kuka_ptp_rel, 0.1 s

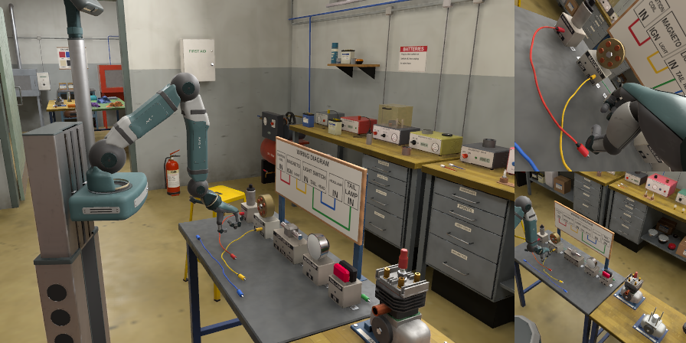R joints -21 45 136 -42 -13, 451 158 867, 12 -10 -99, 85 52 6, 17, tips 17 25 106, 17 70 107, 6 43 74. Torso joints 728. Base. Camera 479 -1338 1521, 5 96 -27, 100 -5 0

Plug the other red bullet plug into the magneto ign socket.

PTP_REL {A1 1.11, A2 2.57, A3 0.16, A4 -3.95, A5 -6.78}
GRIP(17.5)
